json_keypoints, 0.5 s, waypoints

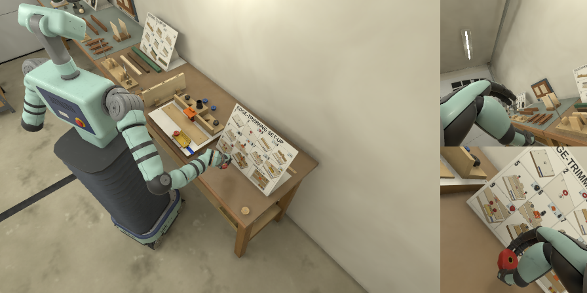R 210 -544 77, 0 0 -100, 95 -32 0, 30, tips 12 17 104, 21 59 105, 5 59 105. L 251 618 253, 78 14 -61, -46 -54 -71, 60, tips 12 -3 104, 18 -76 105, 4 -76 105. Base. Camera -431 -867 1182, 53 29 -80, 47 -88 0
{"right": {"points": [210.3, -543.3, 197.2, 186.9, -535.7, 77.1, 234.0, -551.6, 77.3], "thumb": [12.5, 17.1, 104.2], "index": [20.7, 59.4, 105.2], "middle": [5.5, 59.5, 105.4]}, "left": {"points": [157.4, 600.9, 325.8, 232.8, 596.3, 224.3, 269.4, 639.4, 281.3], "thumb": [12.4, -3.0, 104.1], "index": [18.0, -75.7, 105.3], "middle": [3.5, -76.0, 105.4]}, "base": [0.0, 0.0, 0.000]}

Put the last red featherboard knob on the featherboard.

{"right": {"points": [224.9, -460.2, 204.5, 208.3, -464.8, 84.4, 242.3, -455.6, 84.5], "thumb": [13.1, 31.0, 101.2], "index": [19.8, 53.5, 104.1], "middle": [5.2, 52.1, 103.2]}, "left": {"points": [157.6, 600.9, 325.9, 232.8, 596.1, 224.2, 269.7, 639.4, 281.4], "thumb": [12.5, -2.5, 103.9], "index": [18.0, -76.0, 105.5], "middle": [3.5, -76.7, 105.4]}, "base": [0.0, -0.1, 0.000]}
